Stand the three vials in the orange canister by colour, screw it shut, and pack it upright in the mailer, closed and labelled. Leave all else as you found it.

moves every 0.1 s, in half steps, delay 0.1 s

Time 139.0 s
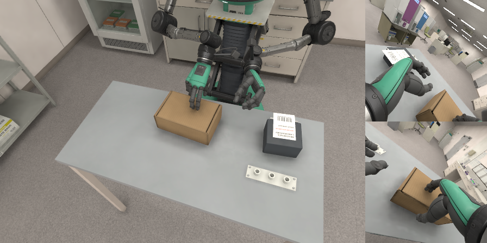C553 R503665398493598484457482412076t515503624i523592625m506595624r490541564l478540558e465641494 L537656382429526435432501574022t515471625i524435626m506435625r490459566l479461560e630651468

Rm500498501r500499501l500499501
Ri500498501m500496501
hold
Ri500498500m500495501r500500501
Ri500498500m500494501
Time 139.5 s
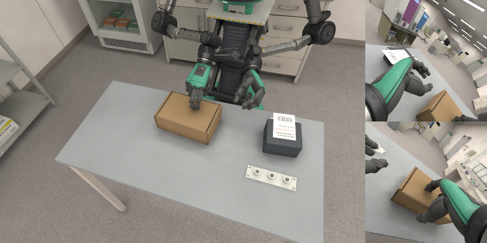C553 R503666398493598483457482412075t515503624i524591626m506595625r490540565l478539559e465641494 L537656382429526435432501574022t515471625i524435626m506435625r490459566l479461560e630651468

R500496500502498499500t500504500i500497500m500496500 L503500500498500497500t500503500i500497500m500497500e507494493
R500470500503496500500t500510500i500493500m500491500 L516502506490502480500t500504500i500496500m500496500
R496446498504490502500t500513500i500489500m500488500 L531506509485504462500
R491442494509472506500t500512500i500489500m500488500e470468482 L540510511481504452500
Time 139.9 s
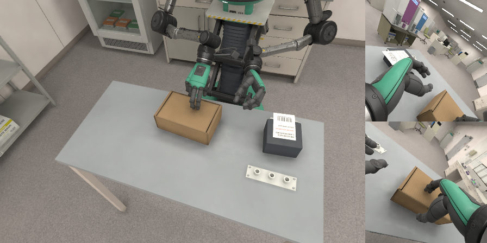C553 R503665398493599485458483411068t515506624i524587626m506590625r490541566l478539559e465641494 L538656382430528434433506574026t515474625i524433626m506432625r490459566l479461560e631650467

R483456493516452508500t500511500i500488500m500488500 L543510511479504451500
R476466490520442510500t500503500i500495500m500489500 L543510511478504452500
R471468487520442510500t500502500i500495500m500495500 L543510511478504452500e543464491
R466470483520442510500t500502500m500497500 L546512509478504452500
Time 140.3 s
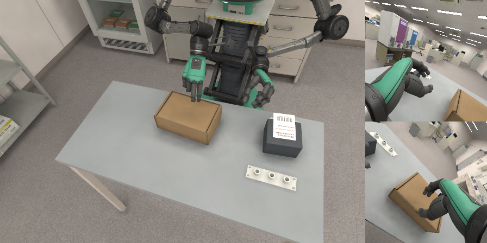C553 R500655397490599492485490402040t515519624i524574626m506575625r490541566l478539559e458634491 L547658384440540431442538573030t515475625i524431626m506431625r490459566l479461560e640644466

R462470481521442512500t500503500m500499500 L547510508479504451500
R458470479521442512500t501507499i500496499m500495499r500500499 L549512507479504451500
R455468476520442510500t500501500i500500499m500499500r500499500 L551512505479504451500
R452468475520440510500i500501500 L552514504478504452500
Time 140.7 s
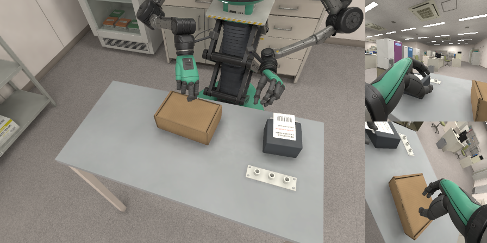C553 R492650394483599501525505403035t515522624i524571625m506572625r490541566l478539559e453624487 L557661386453548426462565566030t515475625i524431626m506431625r490459566l479461560e648636464

R454468474520440510500 L554512503478504452500
R454466474520440510500t500499500 L557514501478504452500
R456466473520442510500 L559514500481502452500e529448482
R460466475518446512500 L555512497481502457500
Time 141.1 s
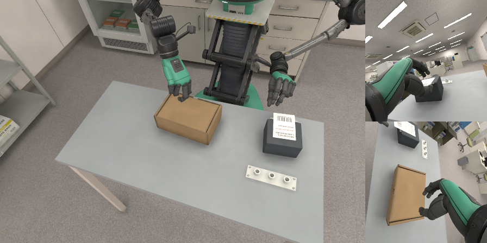C553 R482643389475597506560521423035t515522624i524572625m506571625r490540566l478539559e454614479 L568663386467549419489583555030t515475625i524431626m506431625r490459566l479461560e656627462

R468472479514454509500 L545510497484502464500
R481482487509472506500 L528504497489502478500
hold
hold
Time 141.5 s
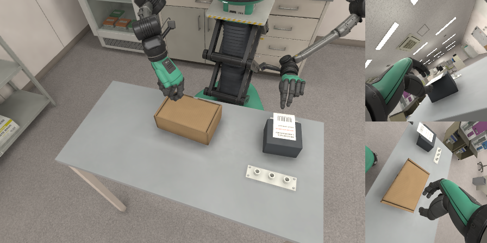C553 R475638384467594507579532448035t515522624i524572625m506572625r490540566l478539559e459603471 L578665385478547414511588545030t515475625i524431626m506431625r490459566l479461560e659619459

hold
L500500500
hold
L500502497
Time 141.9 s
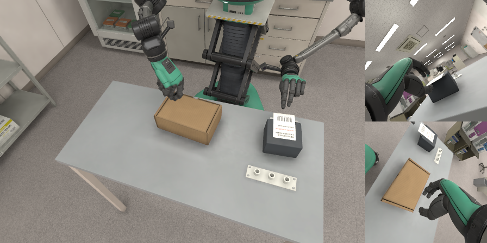C553 R475638384466594507579532448035t515522624i524572625m506572625r490540566l478539559e460603470 L578665385478547414512589545030t515475625i524431626m506431625r490459566l479461560e659619459

L499512488
R498500501 L498520477503500500500
L497518468
L494510465
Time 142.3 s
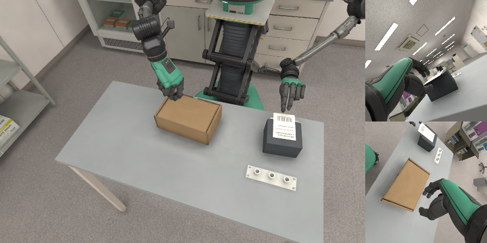C553 R475638384466594507579532448035t515522624i524572625m506572625r490540566l478539559e460603470 L578668382478547415512588546030t515475625i524431626m506431625r490459566l479461560e658621460

L492504469
L492502476
L496500488
hold
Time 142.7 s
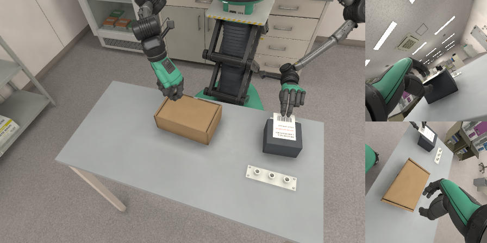C553 R475638384466594507579532448035t515522624i524572625m506572625r490540566l478539559e460603470 L576669376478548415511588546030t515475625i524431626m506431625r490459566l479461560e656624459

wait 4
L501498502
hold
hold
Lt500498500i500501500m500501500
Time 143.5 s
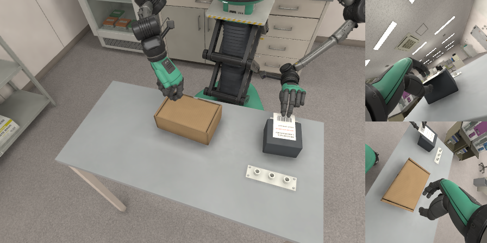C553 R475638384466594507579532448035t515522624i524572625m506572625r490540566l478539559e460603470 L576669376478548415512588546030t515475625i524431626m506431625r490459566l479461560e656624459

Lt500493500i500506500m500505500
hold
Lt500494500i500506500m500505500
Lt500495500i500506500m500505500
Lt500495500i500506500m500505500
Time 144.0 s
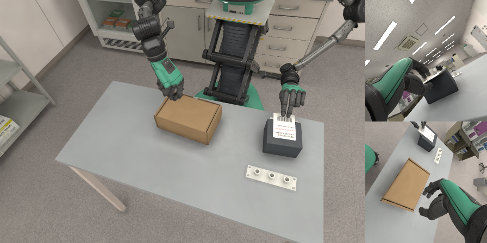C553 R475638384466594507579532448035t515522624i524572625m506572625r490540566l478539559e460603470 L576669376478548415512588546017t515468625i524437626m506436625r490459566l479461560e656624459

Lt500495500i500506500m500505500
Lt500495500i500506500m500506500
Lt500495500i500506500m500506500
Lt500495500i500506500m500506500
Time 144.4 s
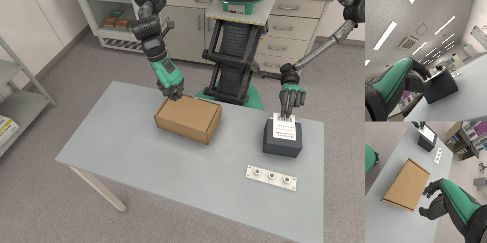C553 R475638384466594507579532448035t515522624i524572625m506572625r490540566l478539559e460603470 L576669376478548415512588546004t515463625i524444626m506443626r490459566l479461560e656624459

Lt500495500i500504500m500506500
Lt500495498i499504498m500502498
Lt501489496i498506497m499504497r500500498l500500498
Lt501484493i498508496m499506496r500500497l501500497
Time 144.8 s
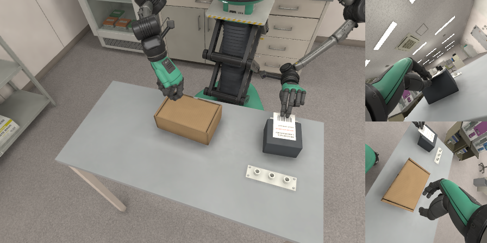C553 R475638384466594507579532448035t515522624i524572625m506572625r490540566l478539559e460603470 L576669376478547415511588546000t515461625i524446626m507446626r490459566l479461560e656624459

Lt501486494
Lt501488495i498509496m500506497r500500497l501499497
Lr500500497
Ll500500498
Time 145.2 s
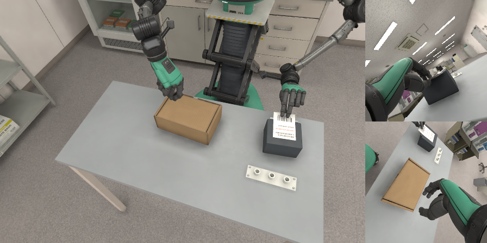C553 R475638384466594507579532448035t515522624i524572625m506572625r490540566l478539559e460603470 L576669376478547415511588546000t515459624i525447626m506446625r490459562l479460556e656624459

Li497508497r500500497l500500498
Ll500500498
hold
Lr500499497l500499498
hold
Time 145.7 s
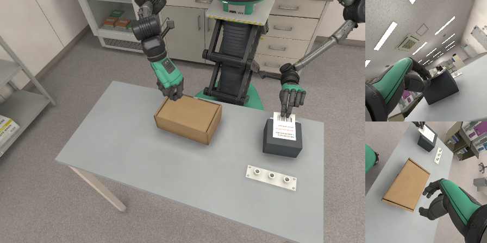C553 R475638384466594507579532448035t515522624i524572625m506572625r490540566l478539559e460603470 L576669376478547415511588546000t515459624i524446626m507446625r490459559l479460553e656624459

L500486500
L499460498
L496430488r499499499l500499499
L495408476
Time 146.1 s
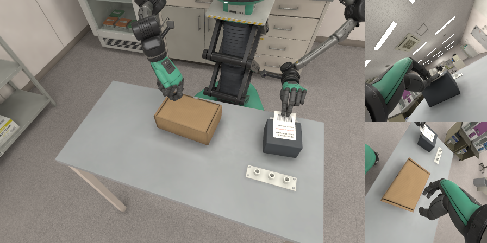C553 R475638384466594507579532448035t515522624i524572625m506572625r490540566l478539559e460603470 L576666375478548415511588546000t515458623i523447625m507447625r491459557l479459552e657622458

L490398473
L481398477500502500500
L457418492500506500500
L428444510502510499500e487520489
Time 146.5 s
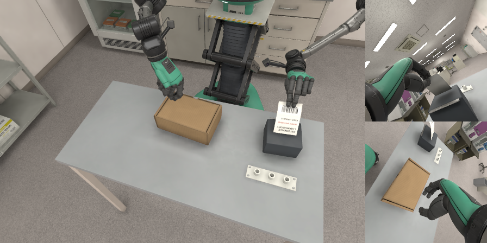C553 R475638384466594507579532448035t515522624i524572625m506572625r490540566l478539559e460603470 L574647371478548415512588546000t515458623i523448625m507447625r490458556l478458551e660611453

L409472524502512499500e469564498
L398486526500510500500e454588501
L395496526500508500500e438596500
L393498526500508500500e429592497
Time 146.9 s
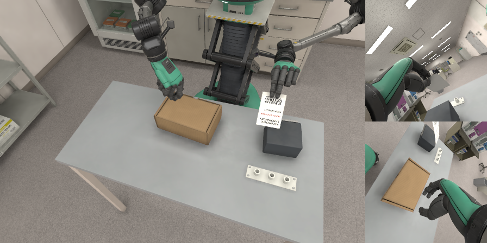C553 R475638384466594507579532448035t515522624i524572625m506572625r490540566l478539559e460603470 L558639374472549417515587546000t515458623i523448625m507447625r490458556l478458551e655621452

L394500527500508500500e424582493
L394502527500508500500e417574491
L393504526503506500500e413564492
L394504524503506500500e408556492
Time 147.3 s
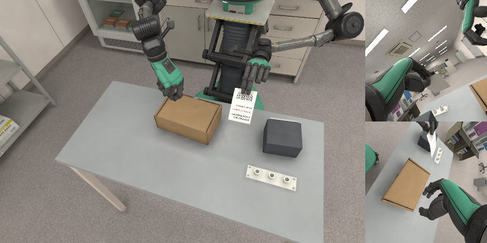C553 R475638384466594507579533448035t515522624i524572625m506572625r490540566l478539559e460603470 L536639380469549419518587546000t515458623i523448625m507447625r490458556l478458551e639638451

L395506526500506500500t502490497m499506497r500499500e408546492
L395510526500506500500e408540495
L394508524500506500500e406532496
L396508523503506500500e407524498
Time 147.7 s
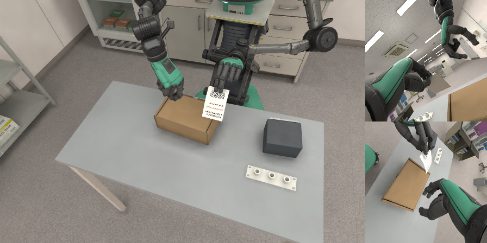C553 R475638384466594507579533448035t515522624i524572625m506572625r490540566l478539559e460603470 L515640385466550420519587546000t515458624i523448625m506447625r490457556l478458551e620648450

L406510521e416516499
L424508518500504500500
L451504511
L477502506
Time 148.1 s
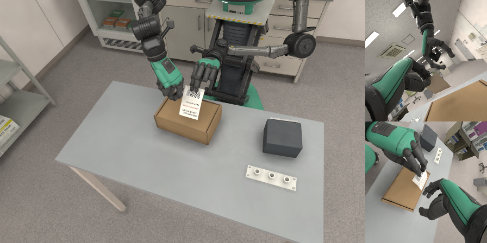C553 R475638384466594507579532448035t515522624i524572625m506572625r490540566l478539559e460603471 L496642389464550421521586546000t515458624i523448625m506447625r490457556l478458551e603652450

hold
hold
hold
R507504503 L498508504
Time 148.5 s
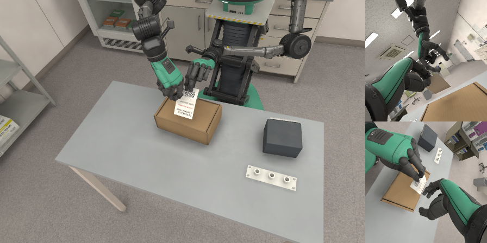C553 R475638384466594507579532448035t515522624i524572625m506572625r490540566l478539559e460603471 L493642390463550422521587545000t515458624i523448625m506447625r490457556l478458551e601652450

R514508502501498502500 L495518506
R522518499 L495526506
R523524494 L499530506
R524536492498500501500 L503532508
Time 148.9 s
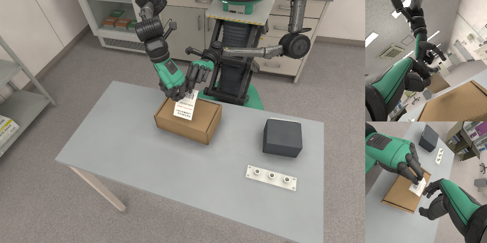C553 R477640384466594508579533449035t515522624i524572625m506572625r490540566l478539559e461604470 L492646391463550422521587545000t515458624i523448625m506447625r490457556l478458551e600652451

R523542494 L507534513
R522546499 L507534517
R517546503 L508534519
R512548506502500499500 L507528517
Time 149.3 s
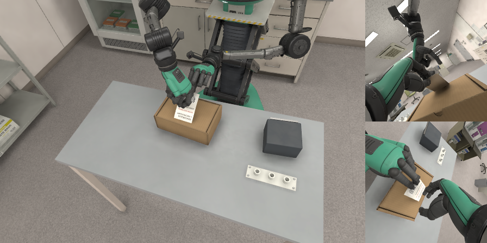C553 R482647383465593507579533449035t515522624i524572625m506572625r490540566l478539559e463607470 L493652393463550422521587545000t515458624i523448625m506447625r490457556l478458551e602653453

R506546505503500498500 L508522514
R505540506 L504516509
R502536506 L502512506
R501532504
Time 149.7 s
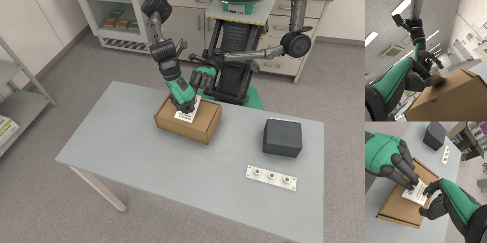C553 R484657384466594509580533449035t515522624i524572625m506572625r490540566l478539559e464611471 L494657396463550422521587545000t515458624i523448625m506447625r490457556l478458551e603654455

R500530503498500501500
R500526500
R500522500498500501500
R497518502
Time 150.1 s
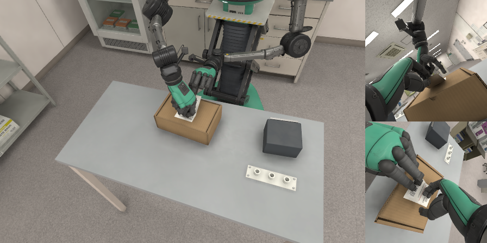C553 R484662384466594508580533449034t515522624i523570625m506572625r490540566l478539559e464614472 L494658396463550422521587545000t515458624i523448625m506447625r490457556l478458551e603654456

R495516504
Ri501506501
Ri501507502
Ri501508502m500502500
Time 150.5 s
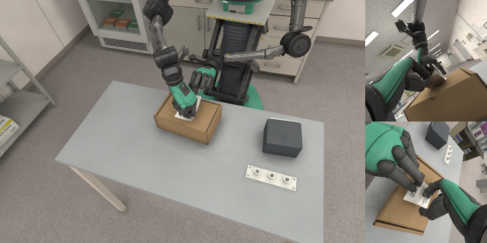C553 R485663384467594507580532449032t515522624i523567624m506571625r490540566l478539559e464615472 L495658396463550422521587545000t515458624i523448625m506447625r490457556l478458551e603654456

Ri501509503m501502501 Lt500495498i500503499m500503498
Ri502510503 Lt500499500i500500501m500501500
Ri502511503m501502501 Lt500501500i500499500m500499500
Ri502512502 Lt500502500i499498500m500498500
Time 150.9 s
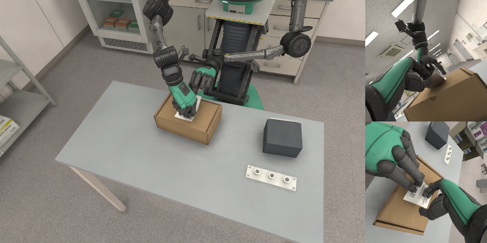C553 R485663384467594507580532449033t515522624i523567625m507571625r490540566l478539559e464615472 L495658396463550422521587545000t515459624i524447626m506447625r490457556l478458551e603654456

Ri502513502m500502500 Lt500502500i500497499m500497500
Ri502514502 Lt500503500i500496500m500497500
Ri502514502m499501500 Lt500509500i500491500m500492500r500502503l500501503
Ri502515502 Lt501510500r500503504
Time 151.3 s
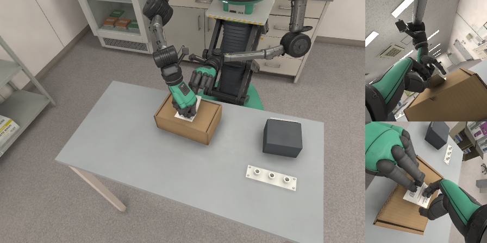C553 R485663384467594507580532449034t515522624i523568625m507573625r490540566l478539559e464615472 L495658397463550422521587545002t515462624i523444625m506444625r490457556l478458551e603654456

Ri502516502 Lt501510500i500494500r500502506l501502506
Lt501507500l500501503
Ri502517502m500499500 Lm500499501l500500503
Ri503518502 Lr500500502l500500502
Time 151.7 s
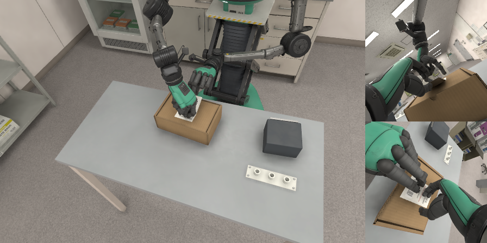C553 R484662384467594507580532449034t515522624i523568625m506573625r490540566l478539559e464615472 L495658397463550422521587545021t515473624i523437626m506437625r490460562l478460556e603654456

Lr500500502
Ri503519501 Lt500499500r500500502
Ri503519501 Lt500498500r500500502l501500501
Ri503520501 Lt500497500r500500502
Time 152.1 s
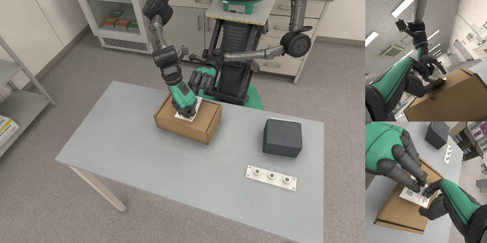C553 R484662384467594507580532449034t515522624i524569625m506572625r490540566l478539559e464615472 L495658397463550422521587545023t515474624i523436626m506437626r490460564l478460558e603654456

L501500502t501497500
Ri502520502 L504500505t501497500l500501501
L507498513t501497500
Ri502521502 L510498520t500496500
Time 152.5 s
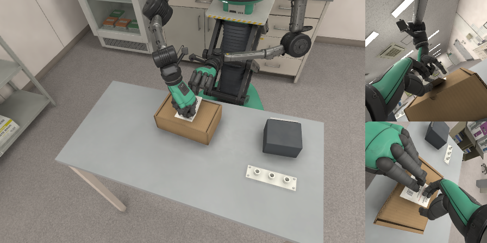C553 R484662384467594507580532449034t515522624i524570625m506572625r490540566l478539559e464615472 L495658397463550422521587545021t516472625i523436626m506437626r490460566l479461559e603654456

L511498529t500496499e516500506
Ri502522501 L513498535t500496499
Ri501521501 L514496537t499496499
Ri500521501 L514496537t499497499
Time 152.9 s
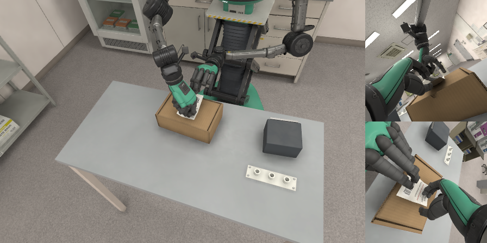C553 R485662385467594507580532449035t515522624i525572625m506572625r490540566l478539559e464615472 L497658402463550421521587545018t516470625i523436626m506437626r490460566l478461560e606654457

L511502522t499500500
Ri500519501 L505502506t500501500
hold
Ri499519500 L499502496t500501500
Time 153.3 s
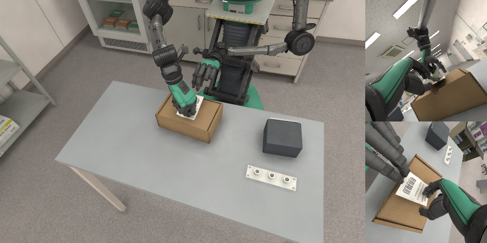C553 R485662385467594507580532449036t515522624i524572626m506572625r490540566l478539559e464614472 L499657407463550421521587545017t515469624i523436626m506437626r490460566l478461560e608655459

hold
hold
Ri500519501
L498504494
L497506492
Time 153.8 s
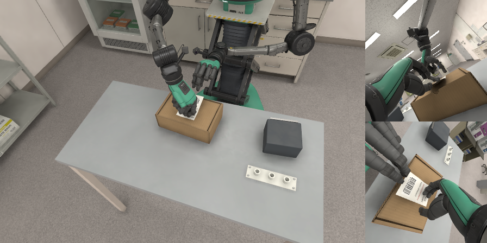C553 R485662385467594507580532449036t515522624i524572625m506572625r490540566l478539559e464615472 L499657407463550421521587545018t515469624i523436626m506437626r490460566l478461560e608655459

L496504491
hold
Ri500518502 L499502496
hold
